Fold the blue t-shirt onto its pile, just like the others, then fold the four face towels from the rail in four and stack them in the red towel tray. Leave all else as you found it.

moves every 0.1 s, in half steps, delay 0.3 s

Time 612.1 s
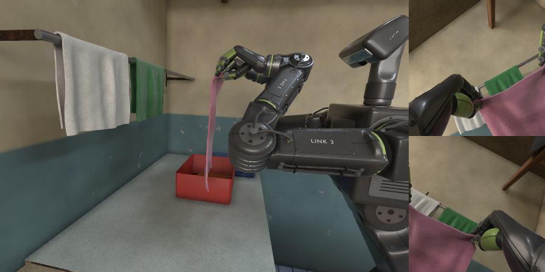C512 R518489467415552492448415508000t515542625i521554627m502547625r487547622l472549610e588542515 L512488417420552530552585493000t516461624i521449626m503454624r488453622l472451609e525531353

hold
L506498500
hold
hold
hold
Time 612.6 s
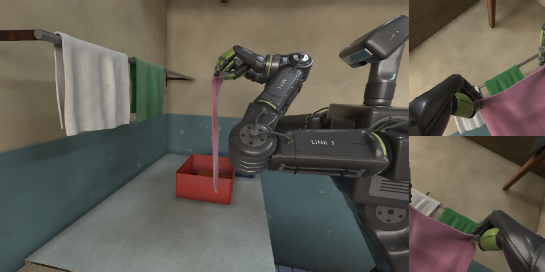C512 R517489465415552492447415507000t515542625i521554627m502547625r487547622l472549610e588542515 L510489416420552530553585493000t516461624i521449626m503454624r488453622l472451609e525531353

R493498488 L491498488
R486498479499502498500 L482498480499502498500
R478496473499502496500 L472500472500502494500
R472498466500502494500 L465500468500502494500
R468500465500504494500 L460500465498504494500
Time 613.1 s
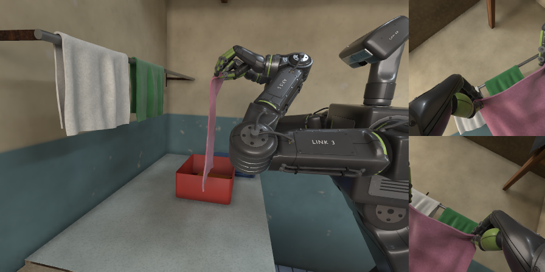C512 R516489464415553492447416508000t515542625i521554627m502547625r487547622l472549610e586542513 L509489415420552530553585493000t516461624i521449626m503454624r488453622l472451609e525532351

R467500463498504492500 L459500463498504492500
R467502463498504492500 L459502463500504492500
R468502465500504494500 L460504467500504494500
R468504467500504494500 L463504469498504494500
R471504470498504492500 L466504472498504492500
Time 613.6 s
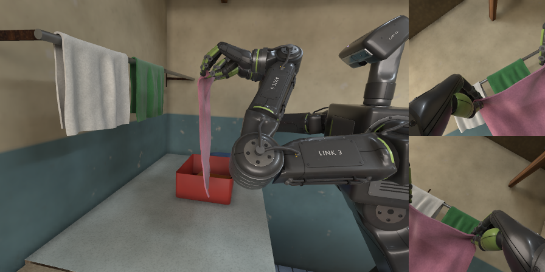C512 R507490455419558494442420510000t515542625i521554627m502547625r487547622l472549610e575538505 L498490406425558532559580490000t516461624i521449626m503454624r488453622l472451609e525537341

R474506474498504492500 L469506475500504492500e504508468
R475506476498504494500 L471508477500504494500e505508474
R476510480498502494500 L474510480498502494500e504512478
R477514483498500492500 L474514482498502494500
R479522485498500492500 L477520483498500494500
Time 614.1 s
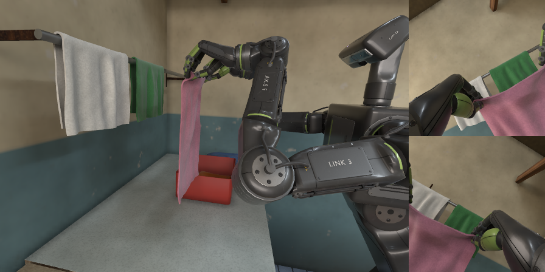C512 R497492447423564497436424514000t515542625i521554627m502547625r487547622l472549610e568535497 L487493398431564534564576487000t516461624i521449626m503454624r488453622l472451609e526540333

R479530485500500494500 L479528485498500492500
R480536487500500494500 L480536487498500492500
R482542486498500494500 L480542487498500494500
R482548488498500494500 L482548488500500494500
R483550490498500492500e501522496 L485550490500500492500
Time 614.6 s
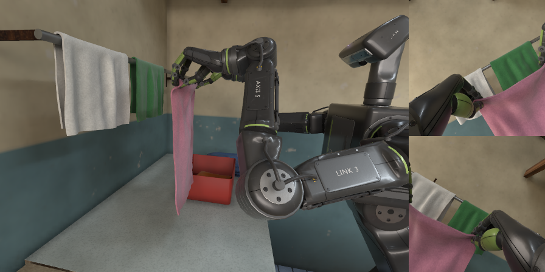C512 R491500443428569496431429514000t515542625i521554627m502547625r487547622l472549610e565537493 L481500394435569533568571485000t516461624i521449626m503454624r488453622l472451609e527545328

R486548493498500492500e504522501 L488550493498500492500
R491546496498500494500 L490546494
R493536498499500496500 L495536497499500496500
R496526499 L498524499
R500512500 L500510500
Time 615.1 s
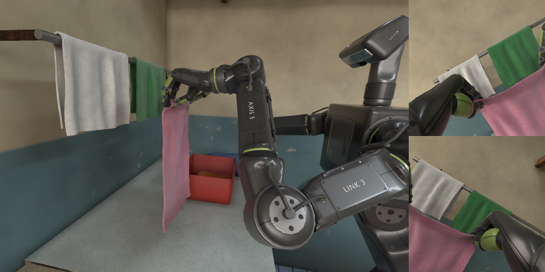C512 R486515440432573495427434515000t515542625i521554627m502547625r487547622l472549610e566544492 L476515392440573532573567484000t516461624i521449626m503454624r488453622l472451609e531553323

hold
L504498501
hold
hold
hold
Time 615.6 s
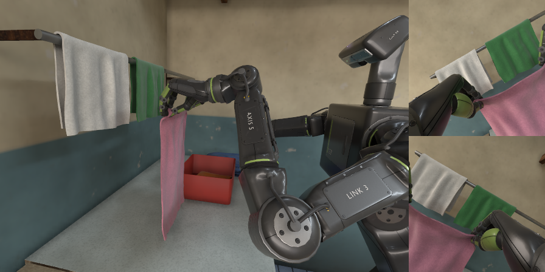C512 R486517440433574495427434515000t515542625i521554627m502547625r487547622l472549610e566546492 L475517392441574532573566484000t516461624i521449626m503454624r488453622l472451609e532556323

R503498503 L502498501
L503498503
R503498503
hold
hold
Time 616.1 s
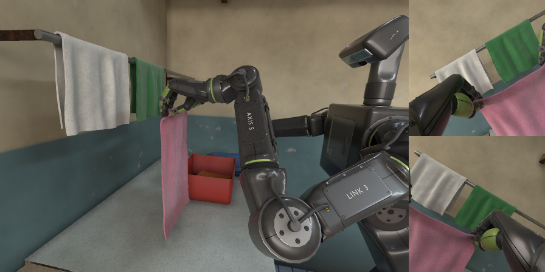C512 R486517441433574495427434515000t515542625i521554627m502547625r487547622l472549610e566546492 L475518392441574532574566484000t516461624i521449626m503454624r488453622l472451609e532556323

hold
hold
hold
hold
hold
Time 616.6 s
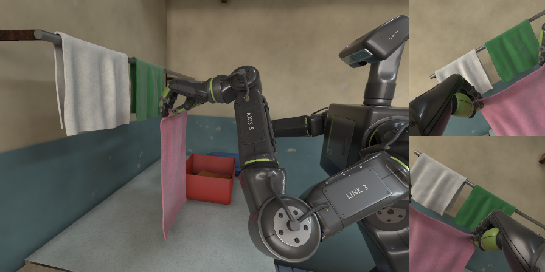C512 R486517441433574495426434515000t515542625i521554627m502547625r487547622l472549610e566546492 L475517392441574532574566484000t516461624i521449626m503454624r488453622l472451609e532556323

hold
hold
hold
hold
hold
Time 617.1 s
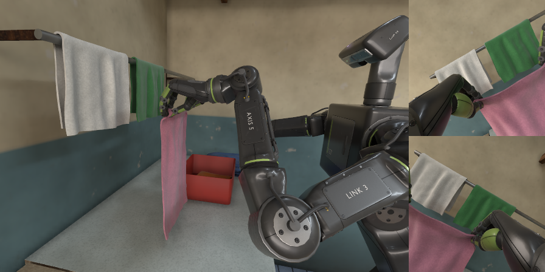C512 R486517441433574495426434515000t515542625i521554627m502547625r487547622l472549610e566546492 L475517392441574532574566484000t516461624i521449626m503454624r488453622l472451609e532556323

hold
hold
hold
hold
hold
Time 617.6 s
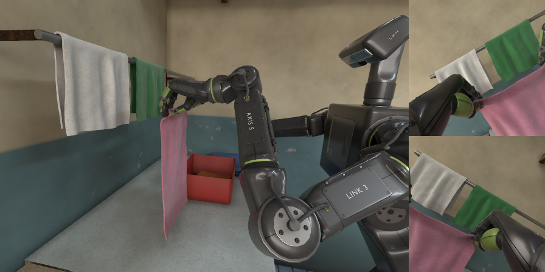C512 R486517441433574495427434515000t515542625i521554627m502547625r487547622l472549610e566546492 L475518392441574532574566484000t516461624i521449626m503454624r488453622l472451609e532556323

hold
hold
hold
hold
hold
R502508499499500498500 L502506499499498498500
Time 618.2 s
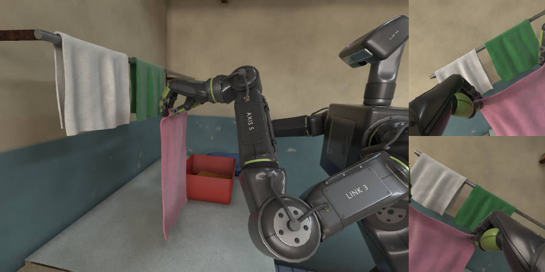C512 R486517441433574495427434515000t515542625i521554627m502547625r487547622l472549610e566546492 L475517392441574532574566484000t516461624i521449626m503454624r488453622l472451609e532556323

R504518499499500496500 L502518499499498496500
R503528497498500494500 L504528499499500496500
R505536497498500494500 L506534498498500494500
R509540495498500492500 L510538497498500492500
R516538498497502490500 L515538496497500490500
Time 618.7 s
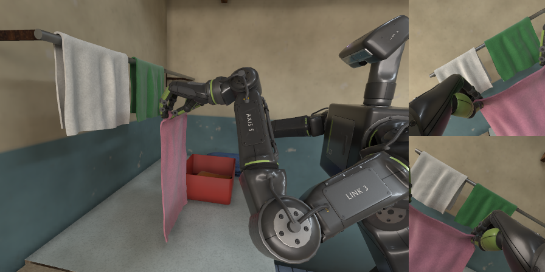C512 R486520441434575494425435516000t515542625i521554627m502547625r487547622l472549610e567548492 L475520392442575532575564485000t516461624i521449626m503454624r488453622l472451609e533558322

R528534495497500488500 L527534493497500490500
R537530492497500488500e508510508 L537530492497500488500
R543530491499500488500 L543530491497500488500e508506485
R543530491499500488500 L544530492497500488500
R539532492498500486500 L539530492496500486500
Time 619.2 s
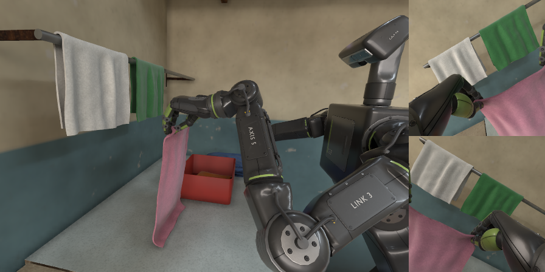C512 R490531439441580493420443517000t515542625i521554627m502547625r487547622l472549610e569553493 L480531390448580530580558483000t516461624i521449626m503454624r488453622l472451609e536562319

R535534493496500486500 L535532493498500486500
R533534493496500486500 L533534493498500486500
R533534493498500486500 L536534495496500485500
R536536495498500486500 L536534495496500486500
R536536495496500486500 L534536495496500486500
